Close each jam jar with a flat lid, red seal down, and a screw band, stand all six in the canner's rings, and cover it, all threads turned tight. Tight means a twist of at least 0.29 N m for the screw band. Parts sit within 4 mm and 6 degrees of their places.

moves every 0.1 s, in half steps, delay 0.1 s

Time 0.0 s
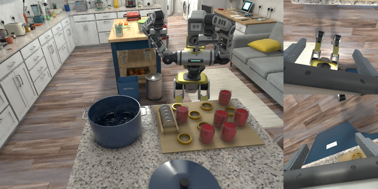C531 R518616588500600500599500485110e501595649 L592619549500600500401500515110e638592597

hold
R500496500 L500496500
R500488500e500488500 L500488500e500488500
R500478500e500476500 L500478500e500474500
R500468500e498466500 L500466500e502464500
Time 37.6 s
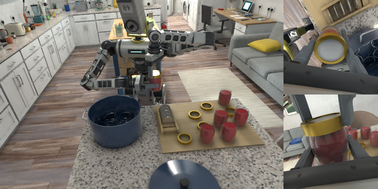C531 R512634496600500493493500400071e398649537 L507622496500600500441500419071e577582509

L500498502500600500500
L500500502500600500500e501514494
L500500502500598500500
L500498502500594500500
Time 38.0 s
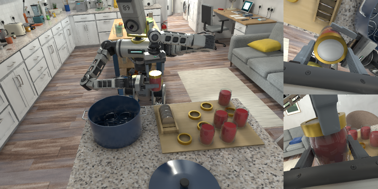C531 R512634496600500494494499400071e397649537 L507623496500600500400500491071e576585507

R498498498 L500498502500580500500
L500498502500562500500e500504498
L500498502500546500500
R498498498500500498500 L500498502500534500500
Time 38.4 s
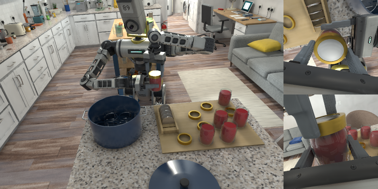C531 R512634496600500494494500400071e397649536 L507623496500600500410500544071e576588506

R498498498 L502498502500526500500
L502498502500522500500
L500496502500522500500
L500496502500520500500
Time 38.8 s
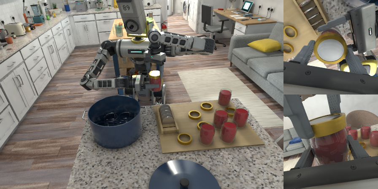C531 R512634496600501494494499400071e398649536 L507623496500600500421500561071e576589506

L500498502500520500500
L502498502500522500500
L502498502500522500500
L500498500500520498500
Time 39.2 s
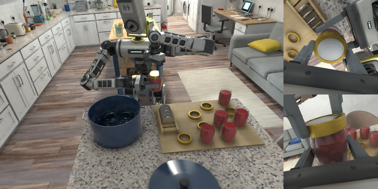C531 R512634496600500493493499400071e397649537 L507623496499600500430500571071e576590505

R500500502500500500500 L500496500500494500500
hold
hold
hold
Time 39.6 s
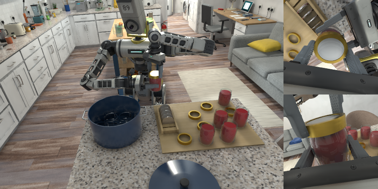C531 R512634496600500494494500400071e398649537 L507623496499600500432499573071e576590505

hold
L498498500498504500500
L500498500498512500500
L500496500500516500500
L500496500500516500500
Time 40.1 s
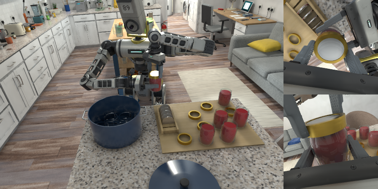C531 R512634495600500491491499400071e397649537 L507623496499600500433500575071e575590505

L498496502500514500500
L498496502500512500500
hold
hold
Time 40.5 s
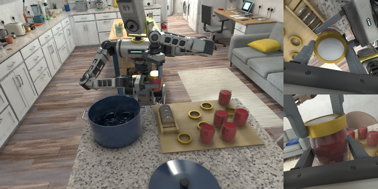C531 R512634495599500489489499401071e396648537 L507623496500600500437500578071e575591505

R501500504500492500533
hold
hold
R500498500
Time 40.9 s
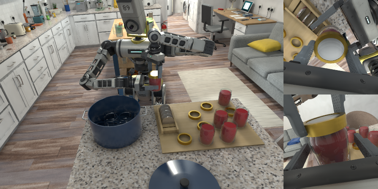C531 R512634496600500491491499400104e397649537 L507623496499600500440500580071e575591505

L500498500500498500500
hold
L500498500500498500500
hold
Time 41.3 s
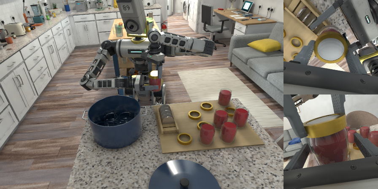C531 R512634496600500493493499400104e397649537 L507623496499600500440500580071e575591505

hold
R474500501
R442500506
R409500514
